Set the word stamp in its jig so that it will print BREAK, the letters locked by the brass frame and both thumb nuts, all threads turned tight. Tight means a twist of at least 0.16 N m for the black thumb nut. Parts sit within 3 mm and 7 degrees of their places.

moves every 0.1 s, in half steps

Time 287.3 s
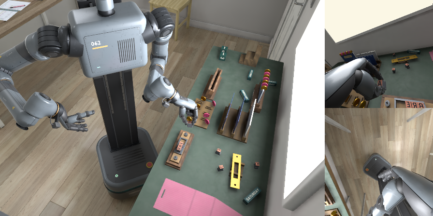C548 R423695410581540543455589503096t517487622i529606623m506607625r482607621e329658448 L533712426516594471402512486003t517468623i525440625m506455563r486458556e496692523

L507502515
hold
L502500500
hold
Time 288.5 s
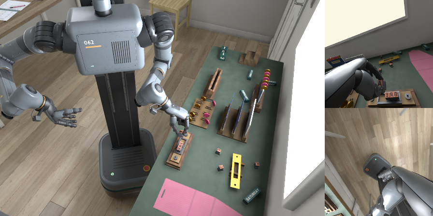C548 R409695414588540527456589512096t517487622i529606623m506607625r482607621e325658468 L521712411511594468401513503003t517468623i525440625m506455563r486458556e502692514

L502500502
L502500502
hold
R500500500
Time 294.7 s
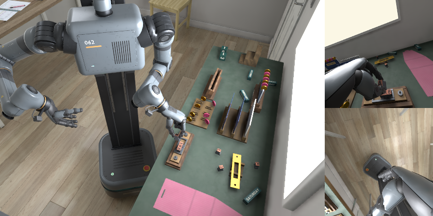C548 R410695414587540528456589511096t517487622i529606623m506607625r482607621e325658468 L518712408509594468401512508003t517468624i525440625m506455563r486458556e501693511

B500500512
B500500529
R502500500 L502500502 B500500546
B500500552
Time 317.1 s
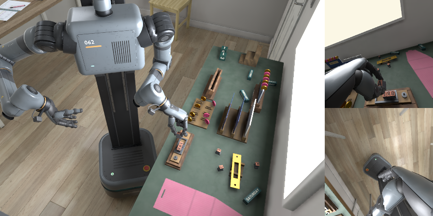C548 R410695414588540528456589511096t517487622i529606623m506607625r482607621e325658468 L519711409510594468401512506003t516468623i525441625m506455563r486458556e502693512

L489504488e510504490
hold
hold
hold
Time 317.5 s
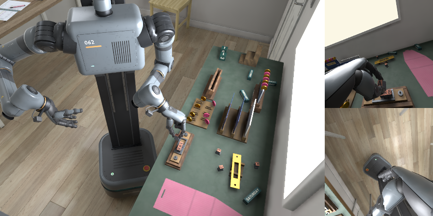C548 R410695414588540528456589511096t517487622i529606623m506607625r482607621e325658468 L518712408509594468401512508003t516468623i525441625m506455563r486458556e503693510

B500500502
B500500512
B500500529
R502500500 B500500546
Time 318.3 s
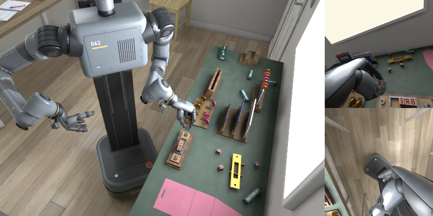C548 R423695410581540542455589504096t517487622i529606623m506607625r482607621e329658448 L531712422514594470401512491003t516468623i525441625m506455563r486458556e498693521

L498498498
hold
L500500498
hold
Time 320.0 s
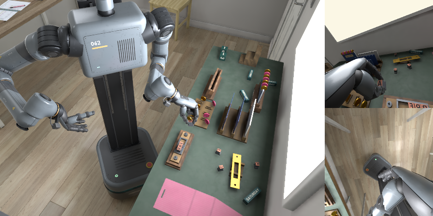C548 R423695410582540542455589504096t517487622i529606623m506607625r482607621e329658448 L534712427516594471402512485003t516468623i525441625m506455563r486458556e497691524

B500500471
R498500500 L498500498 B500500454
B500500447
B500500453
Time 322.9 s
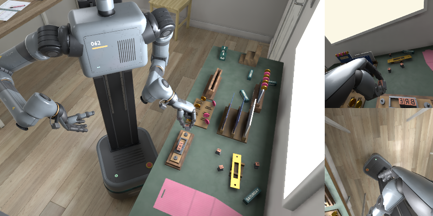C548 R423695410581540542455589504096t517487622i529606623m506607625r482607621e329658448 L531712422514594470401512490004t518468624i525441625m506455563r486458556e497693521

L498500498
hold
hold
hold
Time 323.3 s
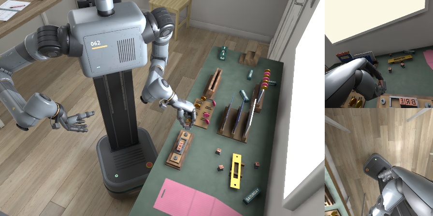C548 R423695410581540542455589504096t517487622i529606623m506607625r482607621e329658448 L530712422514594470401512491004t517468624i525441625m506455563r486458556e497693521

hold
hold
L500500502
L507498511500496500500
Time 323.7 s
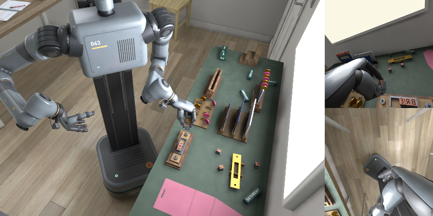C548 R423695410582540542455589504096t517487622i529606623m506607625r482607621e329658448 L530712422514594470401512490004t517468624i525441625m506455563r486458556e497693521

L513496520502494500500
L516498523502492500500
L516502523500492498500
L509502514
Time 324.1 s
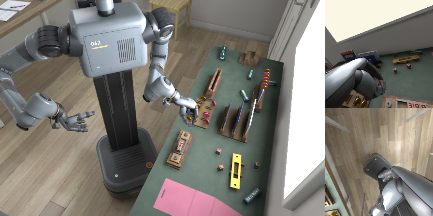C548 R423695410582540542455589504096t517487622i529606623m506607625r482607621e329658448 L534712427517594471402513485004t517468624i525441625m506455563r486458556e496692524

hold
hold
L500500500
B500500498
B500500489
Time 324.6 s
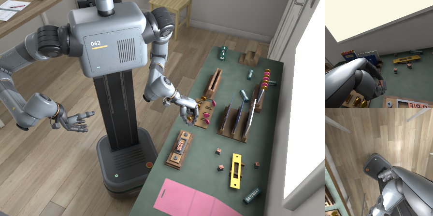C548 R423695410582540542455589504096t517487622i529606623m506607625r482607621e329658448 L534712427517594471402513485004t517468624i525441625m506455563r486458556e496691524

B500500471
R498500500 L498500498 B500500454
B500500447
B500500453
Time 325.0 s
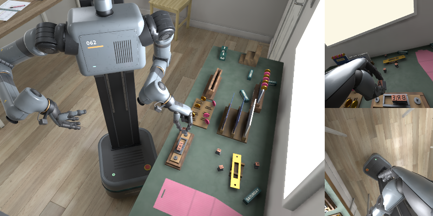C548 R412695413586540531456589510096t517487622i529606623m506607625r482607621e326658461 L525712415513594469401513499004t517468624i525441625m506455563r486458556e500691517

B500500468
B500500487
R504500499 L504500501
hold
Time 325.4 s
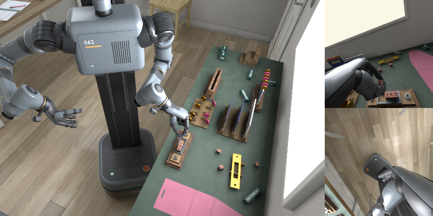C548 R410695414588540527456589512096t517487622i529606623m506607625r482607621e324658469 L522712412511594468401513503004t517468624i525441625m506455563r486458556e502691514

hold
hold
hold
hold
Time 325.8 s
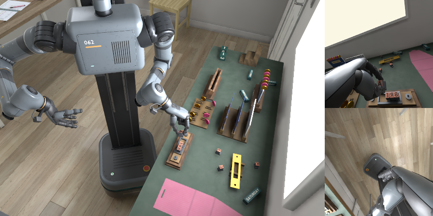C548 R410696414588540527456589512096t517487622i529606623m506607625r482607621e325658468 L522712412512594468401513502004t517468624i525441625m506455563r486458556e502691514

L492498492500504502500
L484496483502506502500
L481500480500508500500
L481504480498508500500
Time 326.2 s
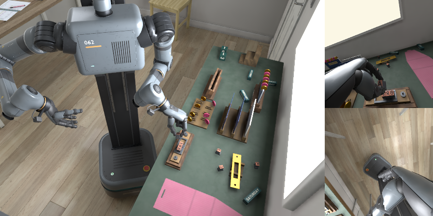C548 R410696414588540527456589512096t517487622i529606623m506607625r482607621e325658468 L519712408510594468401512507004t517468624i525441625m506455563r486458556e502692512

L489502488
L497500497
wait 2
B500500501
B500500511
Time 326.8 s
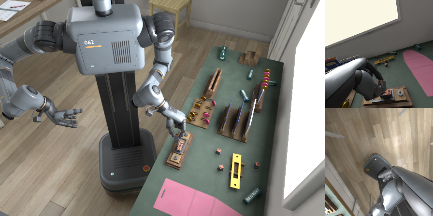C548 R410696414588540527456589512096t517487622i529606623m506607625r482607621e325658468 L518712407509594468401512508004t517468624i525441625m506455563r486458556e502693510

B500500529
R502500500 B500500547
L504500501 B500500553
B500500547
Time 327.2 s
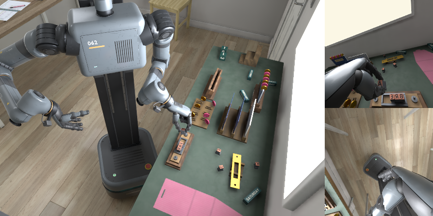C548 R419696411584540537455589506096t517487622i529606623m506607625r482607621e327658454 L527712417513594469401512496004t517468624i525441625m506455563r486458556e498693518

L500500500 B500500532
hold
L496500499
hold
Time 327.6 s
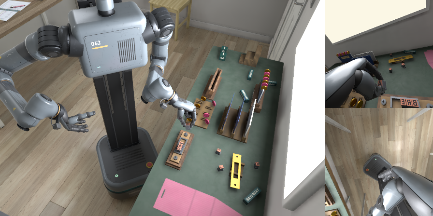C548 R423696410581540542455589504096t517487622i529606623m506607625r482607621e329658448 L530712422514594470401512490004t517468624i525441625m506455563r486458556e496693521

hold
hold
hold
hold
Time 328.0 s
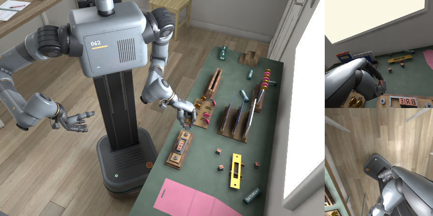C548 R423696410582540542455589504096t517487622i529606623m506607625r482607621e329658448 L530712422514594470401512491004t517468624i525441625m506455563r486458556e496693521

L500500502
L507498511500496500500
L513496520502494500500i499516494
L516498523502492500500
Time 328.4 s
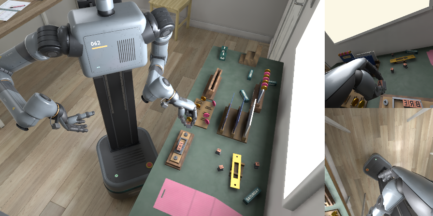C548 R423696410582540542455589504096t517487622i529606623m506607625r482607621e329658448 L532711425515594471402512488004t517468624i525441625m506455563r486458556e496692522

L516502523500492498500
L509502514
hold
hold
hold
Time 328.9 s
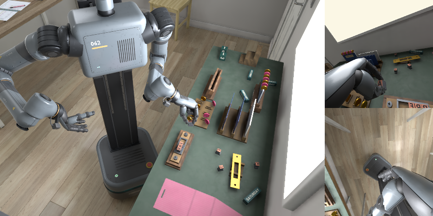C548 R423696410582540542455589504096t517487622i529606623m506607625r482607621e329658448 L534712427517594471402513485004t517468624i525441625m506455563r486458556e495691524

B500500495
B500500480
B500500461
R498500500 L498500498 B500500449
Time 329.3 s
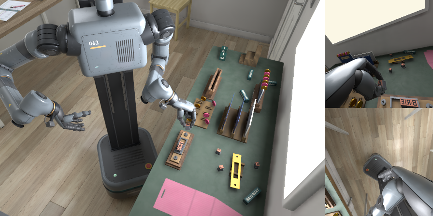C548 R417696411584540536455589507096t517487622i529606623m506607625r482607621e327658454 L529712420515594470401513493004t517468624i525441625m506455563r486458556e497691521

R496500501 B500500449
B500500460
B500500478
hold
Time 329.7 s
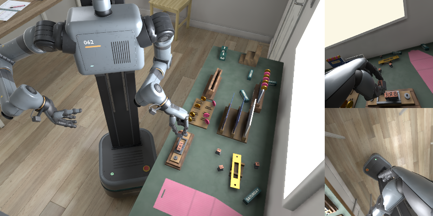C548 R409696414588540527456589512096t517487622i529606623m506607625r482607621e324658469 L521712411512594469401513503004t517468624i525441625m506455563r486458556e501691514

R504500499 L504500501
L502500502
hold
hold
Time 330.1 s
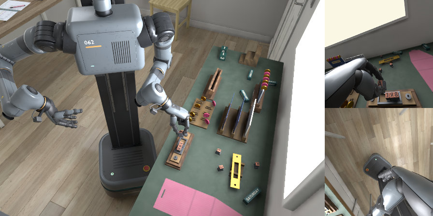C548 R410696414588540527456589512096t517487622i529606623m506607625r482607621e325658468 L522712412512594469401513502004t517468624i525441625m506455563r486458556e501691514

hold
hold
L492498492500504502500
L484496483500506502500
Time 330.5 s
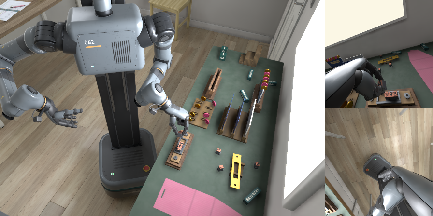C548 R410696414588540527456589512096t517487622i529606623m506607625r482607621e325658468 L521711411510594469401512504004t517468624i525441625m506455563r486458556e501691514

L481500480500506500500
L483504479500508500500
L489502486
hold
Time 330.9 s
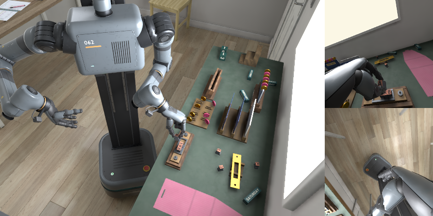C548 R410696414588540527456589512096t517487622i529606623m506607625r482607621e325658468 L518712407509594468401512508004t517468624i525441625m506455563r486458556e501693510

hold
hold
B500500505
B500500520
B500500538
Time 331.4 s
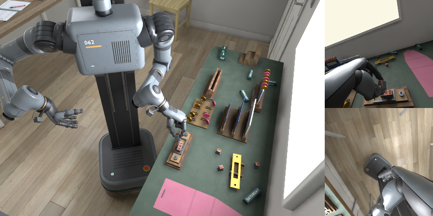C548 R411696413587540529456589511096t517487622i529606623m506607625r482607621e325658466 L519712409510594468401512506004t517468624i525441625m506455563r486458556e500693512

L502500502 B500500551
R504500499 B500500551
B500500541
B500500522
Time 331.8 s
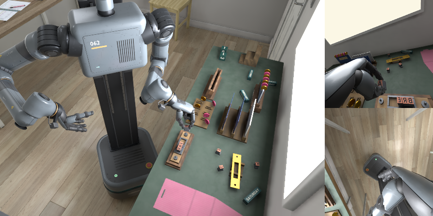C548 R423696410582540541455589504096t517487622i529606623m506607625r482607621e329659449 L530712421514594470401512492004t517468624i525441625m506455563r486458556e496693520

Lt502484495i499515494
R496500501 L498500498
hold
hold
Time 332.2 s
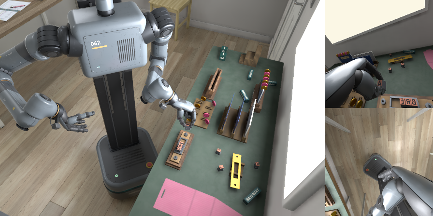C548 R423696410582540542455589504096t517487622i529606623m506607625r482607621e329658448 L530712422514594470401512491003t515468623i525441625m506455563r486458556e496693521

hold
hold
hold
L507498511500496500500
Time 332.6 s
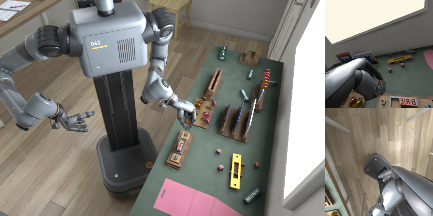C548 R423696410582540542455589504096t517487622i529606623m506607625r482607621e329658448 L530712422514594470401512491003t515468623i525441625m506455563r486458556e496693520

L513496520500494500500
L516498525500492500500
L516502523500492498500
L509502514
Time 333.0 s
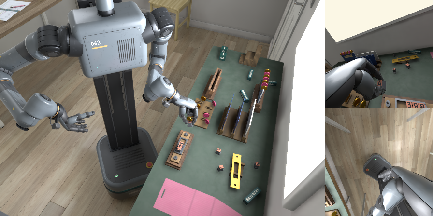C548 R423696410582540542455589504096t517487622i529606623m506607625r482607621e329658448 L533712427516594471402513486003t515468623i525441625m506455563r486458556e495691524

hold
L500500500t505484495
hold
B500500498
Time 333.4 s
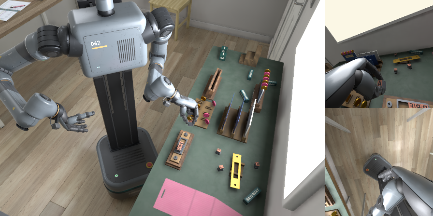C548 R423696410582540542455589504096t517487622i529606623m506607625r482607621e329658448 L534712427517594471402513485003t516468623i525441625m506455563r486458556e495691524

B500500489
B500500471
R498500500 B500500454
L498500498 B500500448
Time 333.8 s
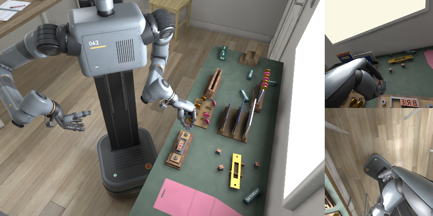C548 R417696411584540536455589507096t517487622i529606623m506607625r482607621e327658457 L529712420514594470401513493003t516468623i525441625m506455563r486458556e497691520

B500500454
B500500469
B500500488
R504500499 L502500502
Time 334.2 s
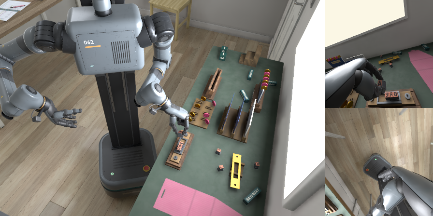C548 R409696414588540527456589512096t517487622i529606623m506607625r482607621e324658469 L522712412512594468401513503003t516468623i525441625m506455563r486458556e501691514

L502500502
hold
hold
hold
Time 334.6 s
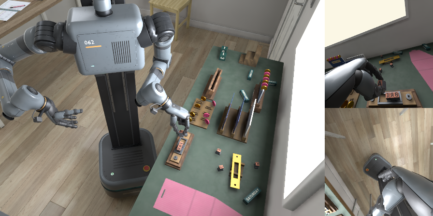C548 R410696414588540527456589512096t517487622i529606623m506607625r482607621e325658468 L522712412512594468401513502003t516468623i525441625m506455563r486458556e501691515

hold
L492498492500504502500
L483496481502506502500
L481498478500508500500
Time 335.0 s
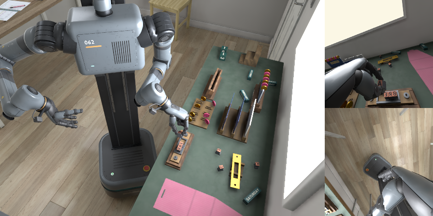C548 R410696414588540527456589511096t517487622i529606623m506607625r482607621e325658468 L521711410510594469401512505003t516468623i525441625m506455563r486458556e500692513

L481502480498508500500e517506486
L489504488e520504489
hold
L500500500
